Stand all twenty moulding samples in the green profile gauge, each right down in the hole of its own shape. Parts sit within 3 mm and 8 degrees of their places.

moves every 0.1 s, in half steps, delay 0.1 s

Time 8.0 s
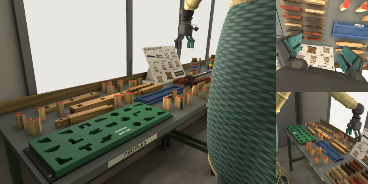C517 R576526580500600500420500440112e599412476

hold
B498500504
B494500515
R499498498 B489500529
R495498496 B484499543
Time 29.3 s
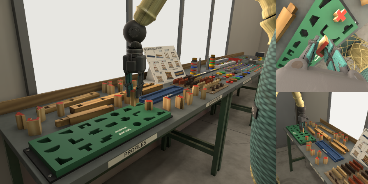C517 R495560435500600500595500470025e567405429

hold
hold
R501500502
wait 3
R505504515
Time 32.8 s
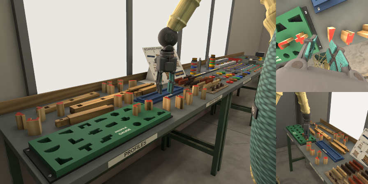C517 R535565467499600499596501529041e602407463

R585518551504462498500
R571516542504470498500
R549512531502484499500
R528508519502494499500
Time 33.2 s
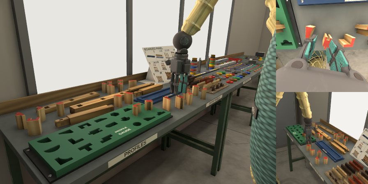C517 R550569477499600499587501549041e616410471

R513504509
R503500501
hold
hold
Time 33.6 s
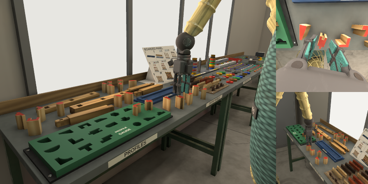C517 R552569478499600500587500550041e617409470

hold
hold
hold
hold
R500512500
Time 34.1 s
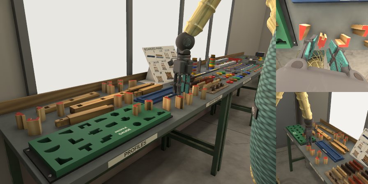C517 R552569478500600500587500550041e616409470

R499526498
R499538498
R501544497
R501536497
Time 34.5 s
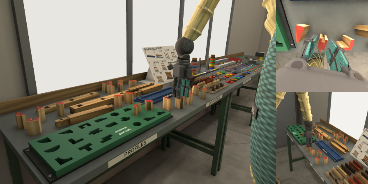C517 R552577478500600500587500550041e607412472

R500522500
R500510500
R501502497500500500500
hold
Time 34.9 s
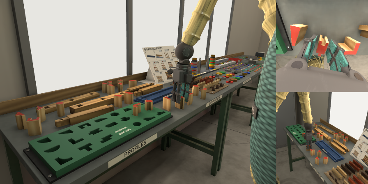C517 R552580478500600500587500550041e602413473

R500498500
R500500500500500500477
R500500500
hold
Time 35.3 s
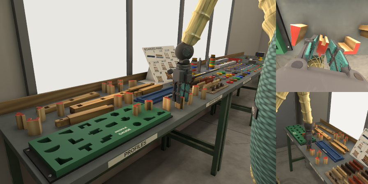C517 R552580478500600500586500550024e603413473

hold
R500498500
R499482498
R499462498500500500490
R501436497
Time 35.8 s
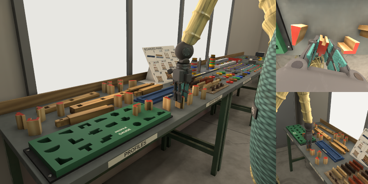C517 R552577478500600500587500550024e608411472

R494418492
R468420472499504498500
R441436450499510498500
R420460435500520500500
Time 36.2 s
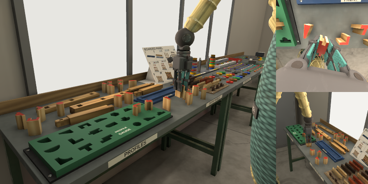C517 R548561474500600500588500548024e618406465

R412476428500530500500
R413488426498536501500
R409494423498538501500
R409496423499538503500
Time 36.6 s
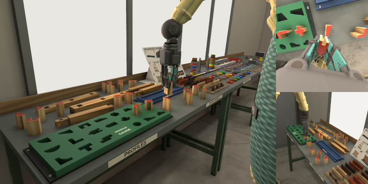C517 R529556458501600500596499526024e599402452

R409498423499540503500e406494427
R409500423498540501500e407500424
R407504424498540501500e414506427
R407506424499540503500e419510429
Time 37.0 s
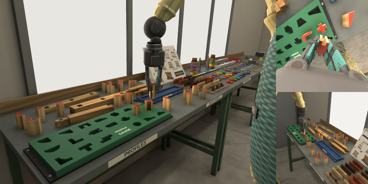C517 R512555443501600500600499501024e583401439

R409504423499540503500e424512426
R411504422498540501500
R409506423500540500500
R407508424501540502500
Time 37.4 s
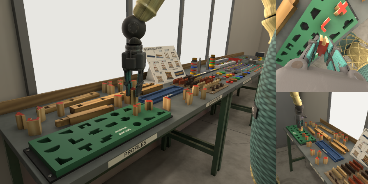C517 R492556426501600500596499470024e566404422

R409508423499538503500
R411508422499538503500
R410510425499536503500e441536438
R420510431498526501500e451534469
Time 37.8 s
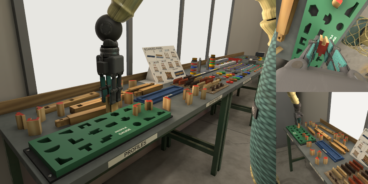C517 R470558407501600500581500441024e549412401

R432508442498516501500e458530501
R451506462e471522508
R470504477e482514500
R486502487e492508497
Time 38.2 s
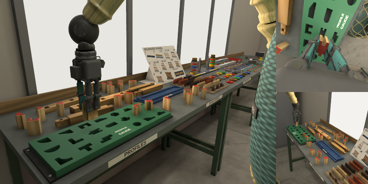C517 R458559397501600500574499433024e543416400

R497500495500502500500e497502499
hold
hold
hold
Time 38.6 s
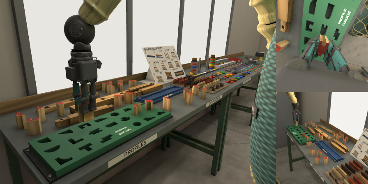C517 R456559395500600500574499432024e542417400

hold
R511506512
R522514525
R526534529
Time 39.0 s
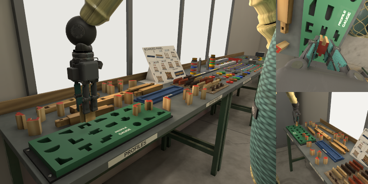C517 R458561398500600500574500432024e543417402

R522552525
R511556512
R502548504
R502536499
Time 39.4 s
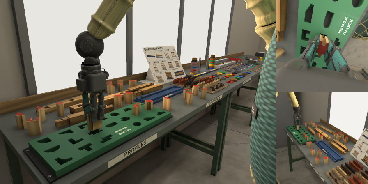C517 R461572401500600499574499432024e537421404

R502530499
R500526500
R500522500
R500514500
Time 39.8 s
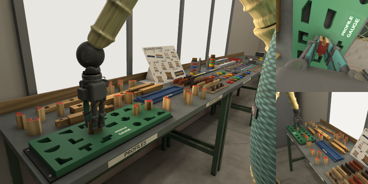C517 R461578401500600499574499432024e534424404

hold
hold
R500504500500500500510
R500502500500498500509
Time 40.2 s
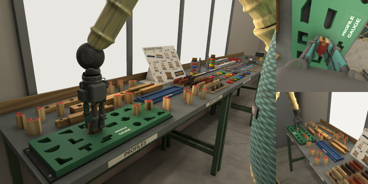C517 R461578401500600499574499432025e534424405

R500498500
R502490499
R501478497
R501464502500502500500
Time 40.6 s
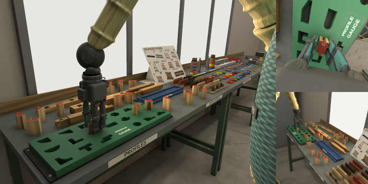C517 R461576401500600499574499433033e535423405

R504448516500506500500
R507440535500512500500
R511452566500530500500
R515470596500548500508
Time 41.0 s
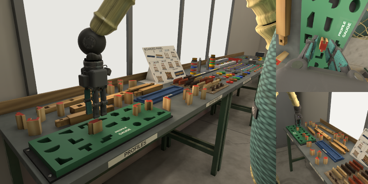C517 R463565410500600500565500424033e542417407

R518484610500558500500e516490519
R520490613500562500500e509496513
R519496612502562499500
R517502613502562499500
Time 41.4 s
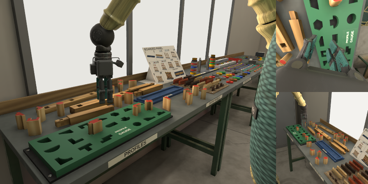C517 R467563434500600499525499403041e545416412

R518508614502564499500
R519512612500562500500
R519516612503562501500
R517518608503560501500
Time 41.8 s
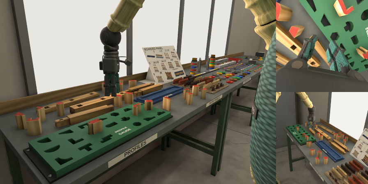C517 R471565460500600499477499403041e542419419

R515516596502548499500
R515514582502532499500
R509510558502516499500e488514520
R507508535502506499500e490510512
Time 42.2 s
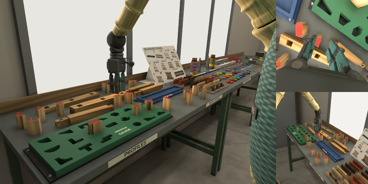C517 R474569478500600499452500413041e539423426

R500502513e496504505
Re499500498
hold
R502500499
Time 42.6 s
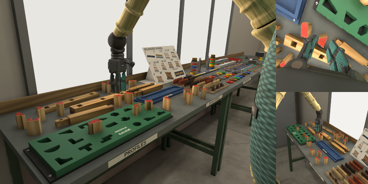C517 R474569480500600500451500413041e538424427

hold
R500500500
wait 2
R500512500
R502526499
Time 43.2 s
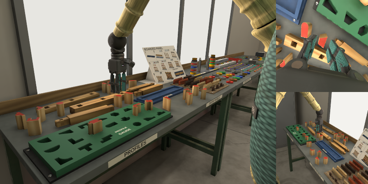C517 R474569480500600500451500413041e538424427

R502542499
R500546500
R500538500
R500524500
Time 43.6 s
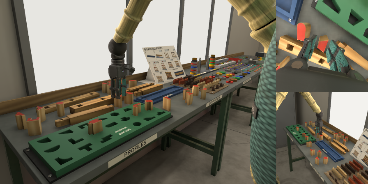C517 R474578480501600500451500413041e534429430

R500510500
hold
hold
R501500497500500500477
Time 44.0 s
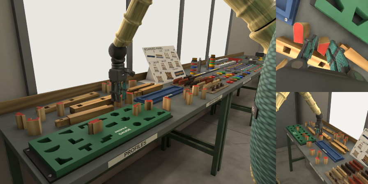C517 R474581480500600500451500413041e533430431

hold
hold
R500498500
R500496500
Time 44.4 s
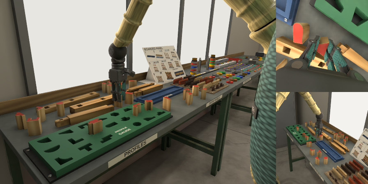C517 R474581480500600500451500413024e533430431

R500478500
R500456500500500500490
R501428497
R501410493500496500500e540456468
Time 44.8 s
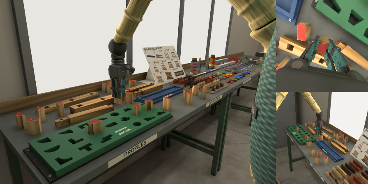C517 R474572480500600500451500413024e538425428

R503420485500482500500e543458474
R506442472500464500500e542464490
R508466458500444500500e543468505
R511484447500430500500e541472515
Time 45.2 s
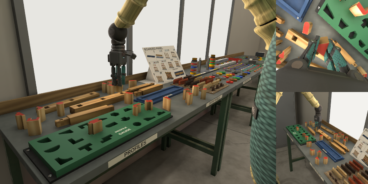C517 R475558474500600500476500403024e547416425

R512494440499424498500e537478519
R511500438499424498500e534484523
R512506440497424499500e529488526
R512506440498424501500e528490528
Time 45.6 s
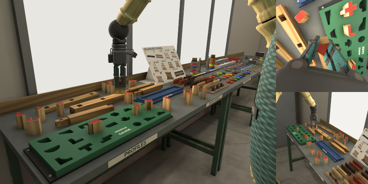C517 R478558461500600500534500406024e555412429

R511506443500432500500
R509506448500440500500
R508506458499460498500
R506506468499480498500
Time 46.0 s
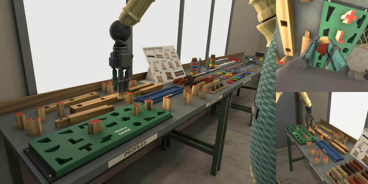C517 R480559449500600500571500430024e558411433

R505504479498492501500
hold
R501498502500500500500
hold
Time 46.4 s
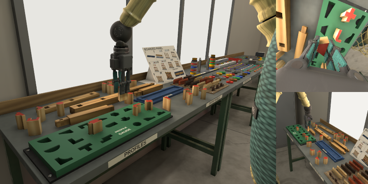C517 R481560447500600500574500433024e559411433

hold
hold
hold
R511504512
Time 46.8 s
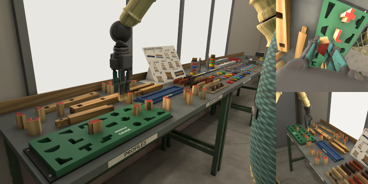C517 R481560447500600500574500433024e559411433

R521514523
R524534526
R523552522
R513554512
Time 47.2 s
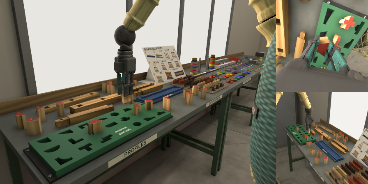C517 R486567452500600500574500432024e557413437

R505546504
R503538501
R500530500
R499526498
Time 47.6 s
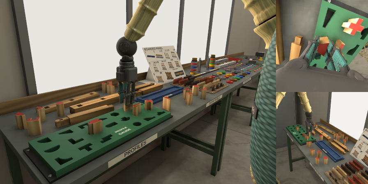C517 R486576453500600500574500432024e552417439

R499522498
R500512500
hold
hold
hold
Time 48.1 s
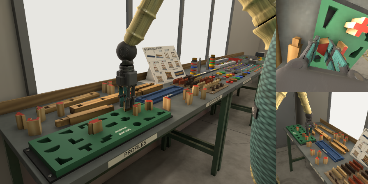C517 R486579453500600500574500432024e550419440

R500502500500500500510
R500500500500500500509
R499496498
R501490497
R502474499
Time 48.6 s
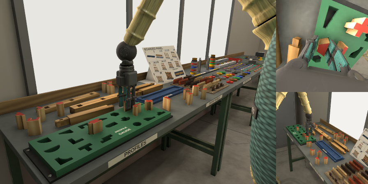C517 R486578453500600500574500432033e550419439

R499458503
R496444522500496500500
R492440547500492500500
R485454582500484500500
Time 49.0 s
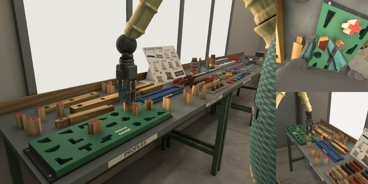C517 R486568456500600500575500434033e558414442

R481474608499474498507
R479488621499470498500e520532588
R478496624500470500500e516538584
R478498619501470502500
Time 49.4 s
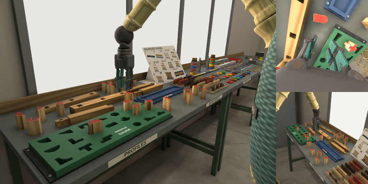C517 R481563480501600499586499450040e564420461

R478504619501468502500
R477510622503468501500
R478514619502470499500
R477514617500468500500
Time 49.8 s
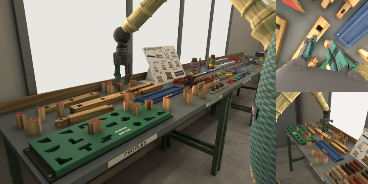C517 R476564507501600499596499472040e566433479

R477516617501470502500
R479518609503476501500
R481516595503482501500
R485510564501490502500
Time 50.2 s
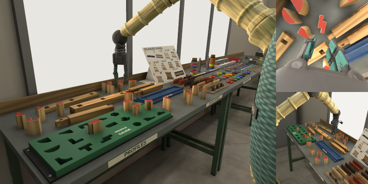C517 R472568533501600499600499492040e565448492

R491506536501496502500
R497502515
R496498502503500501500
hold
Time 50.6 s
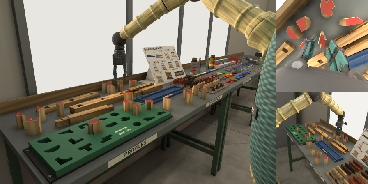C517 R470569541500600499600499495040e564451495

hold
hold
hold
hold
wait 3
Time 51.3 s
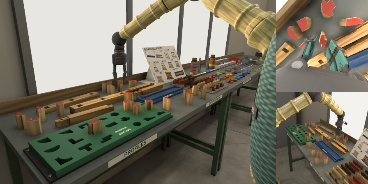C517 R470569540500600500600500495040e564451494

R501512497500498500500
R502526499500496500500
R503540501
R501544502
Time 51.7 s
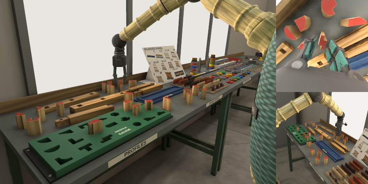C517 R470574540500600500600500497040e563454495

R502536499
R499522498
R499508498
R501502497
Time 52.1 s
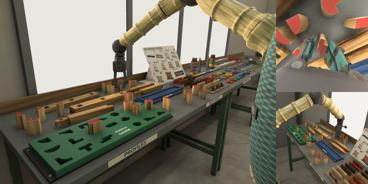C517 R470580541500600500600500497040e561457496

hold
hold
R500498500500500500477
hold
hold
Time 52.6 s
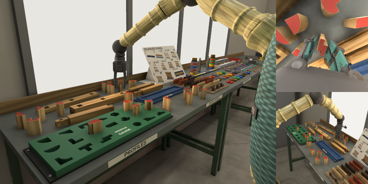C517 R471580541500600500600500497037e562457496

hold
R499496498
R499480498
R501460497
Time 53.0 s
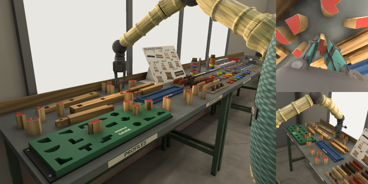C517 R471580540500600500600500497023e562456496

R500432496500500500490
R500412487
R500418455
R499436420500504500500
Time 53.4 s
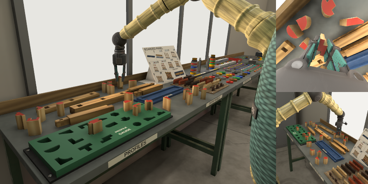C517 R470564538500600500600500497023e567446492

R498458395500508500500
R497476385499512498500
R496490383499516498500
R495496381500518500500
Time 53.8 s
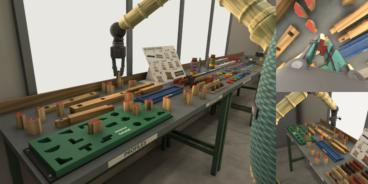C517 R470556515500600500599500490023e566433480

R496496378500518500500
R499494379497518499500
R497496380497518499500
R495500381498518501500
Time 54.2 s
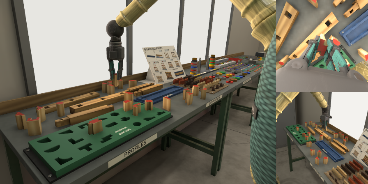C517 R470556488500600500597500476023e563424465

R495500381500518500500
R497500380500518500500
R497500380500518500500
R497502380497518499500e477476415
